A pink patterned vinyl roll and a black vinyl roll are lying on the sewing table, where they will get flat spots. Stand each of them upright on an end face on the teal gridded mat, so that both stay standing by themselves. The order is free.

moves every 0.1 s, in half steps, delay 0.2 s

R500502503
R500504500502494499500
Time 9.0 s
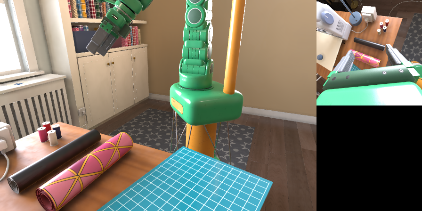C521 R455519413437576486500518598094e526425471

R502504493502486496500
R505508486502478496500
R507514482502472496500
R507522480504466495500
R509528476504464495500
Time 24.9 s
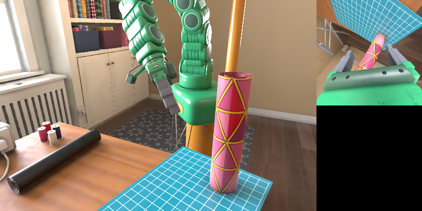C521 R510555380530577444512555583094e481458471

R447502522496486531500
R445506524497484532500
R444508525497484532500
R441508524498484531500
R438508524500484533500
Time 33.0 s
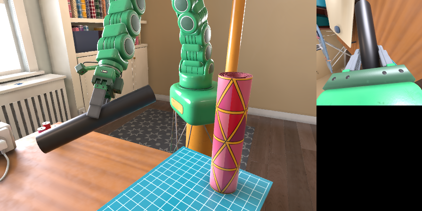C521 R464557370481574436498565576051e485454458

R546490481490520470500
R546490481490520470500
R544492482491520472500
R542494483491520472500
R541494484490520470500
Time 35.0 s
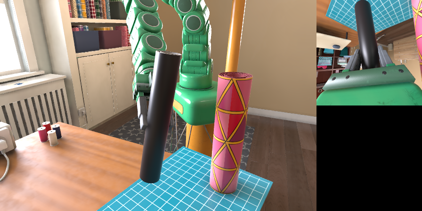C521 R503556353510564424597510521051e481469458

R509534498500506487500
R504534502e495544474
R500522503
hold
R500502503
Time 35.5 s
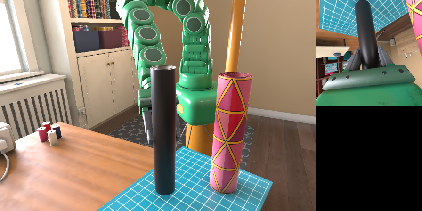C521 R505564352513563423599499516051e477480457

hold
hold
R497504502
R497510502
R500512503
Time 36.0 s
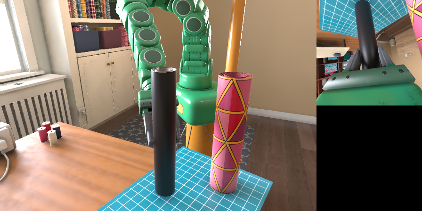C521 R505564352513563423599500516051e477480457

R500512503
R500512503
R500512503
R500512503
R500512503
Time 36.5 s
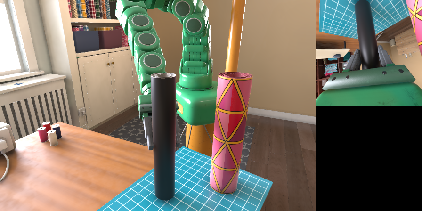C521 R505567352513563423599500516051e476483457

R500512503
R500512503
R500512503
R498512504
R500500503
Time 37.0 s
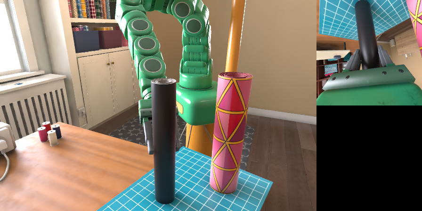C521 R505570352513562423599500516051e476487457

hold
hold
hold
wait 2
R498500504500500500525
hold
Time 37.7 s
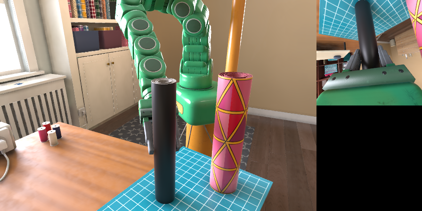C521 R505570352513563423599500516051e476486457

hold
hold
hold
hold
R497494512500500500518
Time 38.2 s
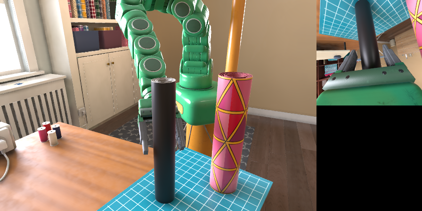C521 R505569352513563423599500516076e476485457

R496478531
R493460548
R490446560
R491440564
R488436561
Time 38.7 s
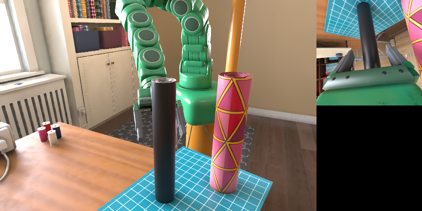C521 R504561361512563423599500516094e476477466

R488436554
R491446544
R495454534
R495462526
R496476518
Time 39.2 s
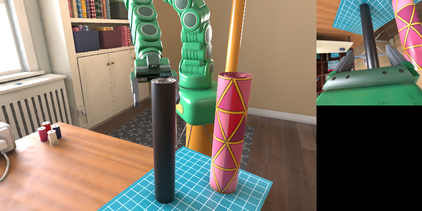C521 R502545374512563423599500516094e481460481

R499488508
hold
R500502503
hold
hold
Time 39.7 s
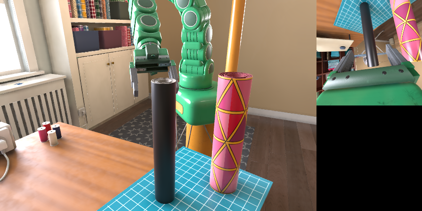C521 R501541376513563423599500516094e483457483

hold
hold
hold
hold
hold
